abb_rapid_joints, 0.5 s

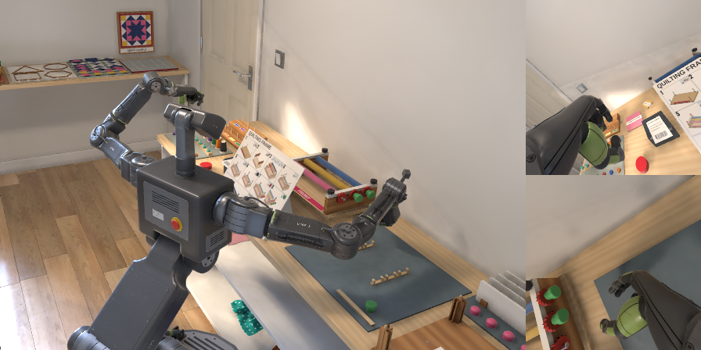R joints 72 67 -55 71 92 -77 89, 573 -435 904, 32 78 -53, 34 -62 -71, 49, tips 15 15 124, 24 78 125, 7 79 125, -10 40 66, -22 39 60. L joints 88 79 -37 109 90 -79 16, 440 358 1136, 40 -12 -91, -88 24 -42, 16, tips 17 -26 107, 17 -69 108, 6 -44 74, -10 -40 66, -22 -39 60. Torso joints 279. Base. Camera -1054 -1065 1857, 73 52 -44, 60 -80 6
T_ROB_R: MoveAbsJ [71.9,66.8,-54.9,70.8,92.1,-76.7,89.1], vmax, fine, tool0;
T_ROB_R: g_MoveTo 49.0;
T_ROB_R: Set_thumb [14.7,14.8,124.5];
T_ROB_R: Set_index [24.2,78.4,125.4];
T_ROB_R: Set_middle [6.7,79.1,125.0];
T_ROB_R: Set_ring [-9.6,39.9,65.8];
T_ROB_R: Set_little [-21.7,38.9,59.9];
T_ROB_L: MoveAbsJ [87.8,79.0,-37.0,109.0,90.3,-78.6,16.3], vmax, fine, tool0;
T_ROB_L: g_MoveTo 15.6;
T_ROB_L: Set_thumb [16.8,-25.8,106.6];
T_ROB_L: Set_index [16.9,-68.9,108.1];
T_ROB_L: Set_middle [6.4,-43.8,73.8];
T_ROB_L: Set_ring [-9.9,-40.4,66.0];
T_ROB_L: Set_little [-21.6,-39.1,59.9];
Set_torso [279.0];
Set_base [0.0,0.0,0.0];

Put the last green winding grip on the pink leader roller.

T_ROB_R: MoveAbsJ [76.1,69.1,-57.2,74.5,83.0,-84.4,88.2], vmax, fine, tool0;
T_ROB_R: g_MoveTo 49.3;
T_ROB_R: Set_thumb [14.8,14.5,124.5];
T_ROB_R: Set_index [24.2,78.6,125.4];
T_ROB_R: Set_ring [-9.7,39.8,65.8];
T_ROB_R: Set_little [-21.5,38.9,60.1];
T_ROB_L: Set_thumb [16.7,-25.8,106.6];
T_ROB_L: Set_index [17.0,-68.6,108.2];
T_ROB_L: Set_middle [6.5,-43.9,73.9];
T_ROB_L: Set_ring [-10.0,-39.7,65.7];
T_ROB_L: Set_little [-20.6,-39.1,59.4];
